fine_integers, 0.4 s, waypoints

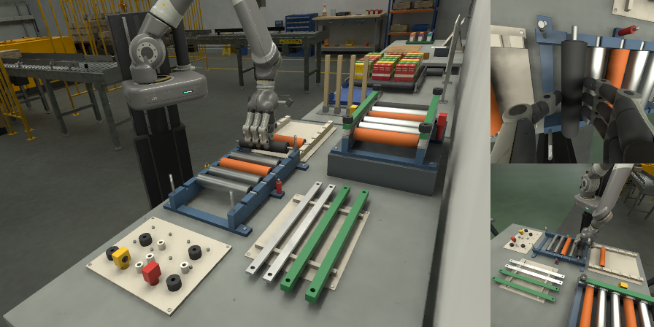R 392 266 96, 16 -20 -97, 49 -84 25, 33, tips 0 -30 175, 30 26 178, 0 27 178, -30 27 178. Base. Camera 1299 -231 538, -81 38 -45, 46 89 -8
39225,26631,9624,27989,7601,1435,3310,0,-2968,17531,3034,2650,17808,0,2671,17788,-3034,2692,17806,0,0,0

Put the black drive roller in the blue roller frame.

39047,26606,8978,27995,7598,1441,1845,0,-744,16689,3034,1377,17426,0,1509,17476,-3034,1518,17491,2,3,-1
